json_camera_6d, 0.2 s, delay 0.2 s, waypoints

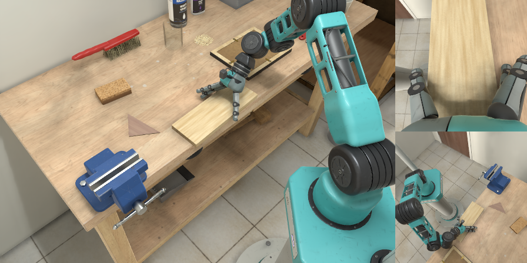R 69 -81 1123, -49 84 23, -72 -54 44, 106, tips 0 -72 117, 19 86 109, 0 72 119, -19 86 109. Camera 1721, 0 -63 -78
{"arm": {"position": [0.069, -0.081, 1.123], "rotation": [-0.494, -0.050, -0.868, -0.716, -0.543, 0.438], "gripper": 0.106, "thumb": [0.000, -0.072, 0.117], "index": [0.019, 0.086, 0.109], "middle": [0.000, 0.072, 0.119], "ring": [-0.019, 0.086, 0.109]}}

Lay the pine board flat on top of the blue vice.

{"arm": {"position": [0.069, -0.081, 1.125], "rotation": [-0.494, -0.055, -0.868, -0.716, -0.540, 0.442], "gripper": 0.106, "thumb": [0.000, -0.060, 0.122], "index": [0.019, 0.086, 0.108], "middle": [0.000, 0.059, 0.123], "ring": [-0.019, 0.086, 0.108]}}
